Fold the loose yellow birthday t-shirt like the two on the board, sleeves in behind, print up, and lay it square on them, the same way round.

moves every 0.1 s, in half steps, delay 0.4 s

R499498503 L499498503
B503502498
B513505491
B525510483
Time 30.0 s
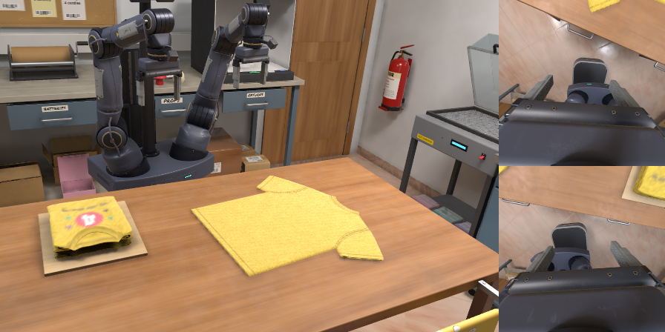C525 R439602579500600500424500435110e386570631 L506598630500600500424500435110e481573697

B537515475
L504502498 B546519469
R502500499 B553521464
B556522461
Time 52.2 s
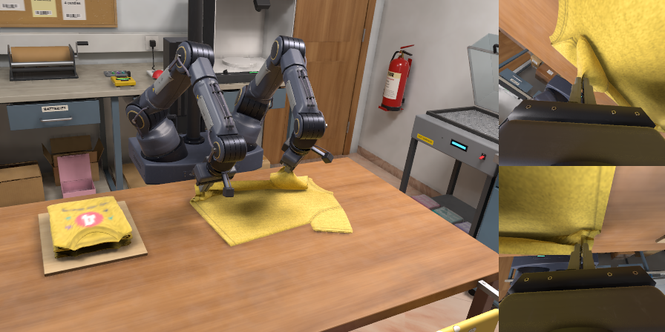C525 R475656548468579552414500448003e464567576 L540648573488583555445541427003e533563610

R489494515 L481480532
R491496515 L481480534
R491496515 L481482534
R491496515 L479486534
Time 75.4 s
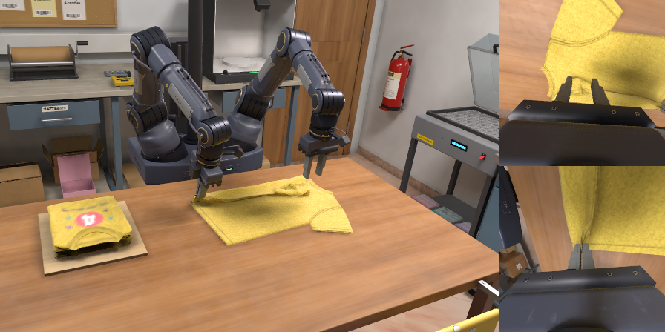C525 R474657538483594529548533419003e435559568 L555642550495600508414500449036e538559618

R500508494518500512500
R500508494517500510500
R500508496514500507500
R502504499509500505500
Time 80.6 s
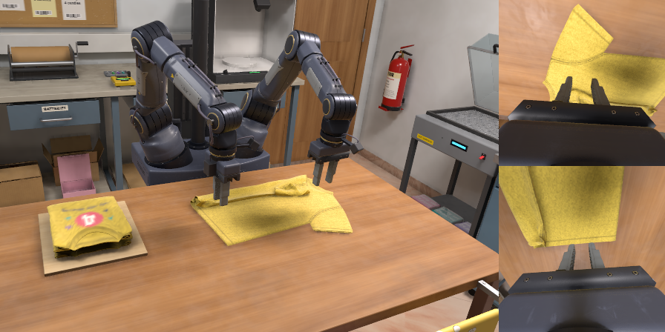C525 R490648513500600500551500414026e438554561 L561641538495600508414500449036e544559606

R503502497 L504504494500514500500
R502504495 L506506493498518501500
R502504495 L505506491498522501500
R502506495 L507508491498524501500
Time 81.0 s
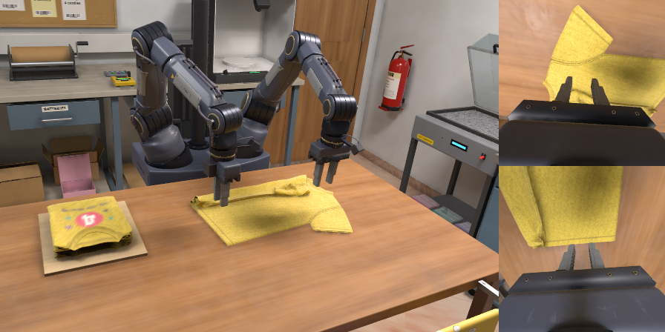C525 R490648513500600500551500414026e438554561 L561642538495600508414500450036e544559605

R503506492 L509508490498524501497
R503504492 L509508490497526499497
R503504492 L509508490497528499500
R503506492 L509510490498530501500
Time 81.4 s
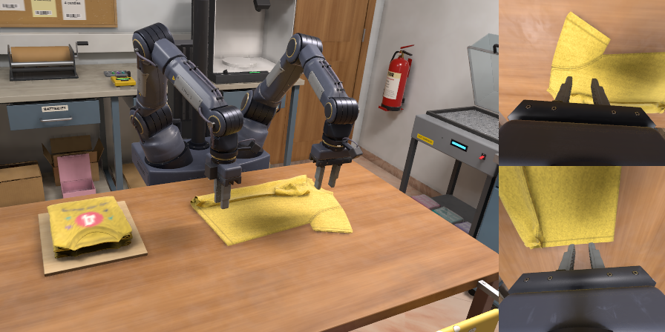C525 R491649512500600500551500414026e439555560 L562643536496600508407499463036e545561604

R505508491 L510512487498532501500
R504506490 L509512485498532501500
R504506490 L510510487496532502500
R504508490 L510510487496532500500
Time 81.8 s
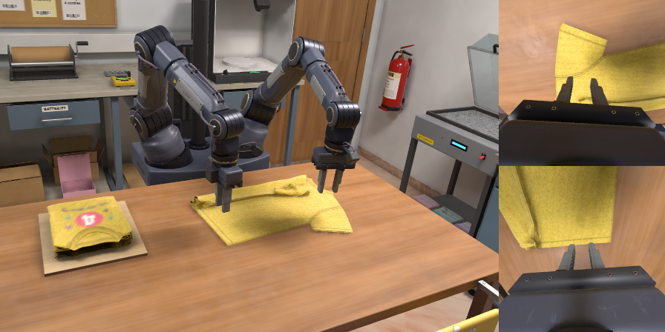C525 R491650509500600500551500414026e440557558 L565645533498600507402499482033e547563602

R505508491 L512512487497534499500
R504506490 L511512485498536501500
R504506490 L511512485498534501497
R504508490 L511512485496534500500
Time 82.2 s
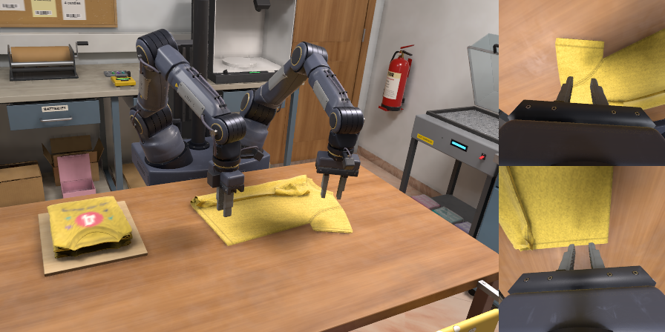C525 R493652507500600500551500414026e441558556 L567648530498600506400498506033e549566600

R505508491 L509512485496534500500
R504506490 L510510487498534501500
R504506490 L512510487498534501500
R504506490 L509512485498532501500
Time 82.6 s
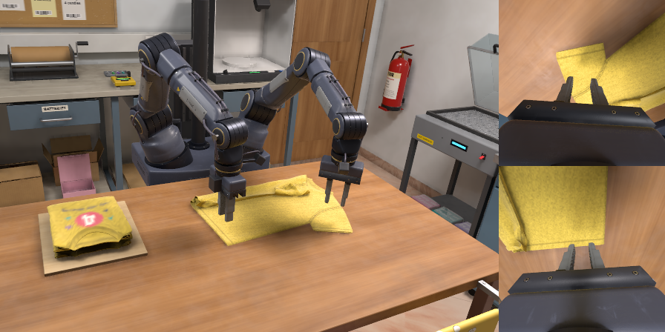C525 R494654504500600500551500414026e443560554 L570651526500600505405498532033e551570597

R505506491 L510512487497532499500
R503506492 L508510488497530499500
R503506492500500500503 L508508488496528502500
R503506492 L508508488496526502500
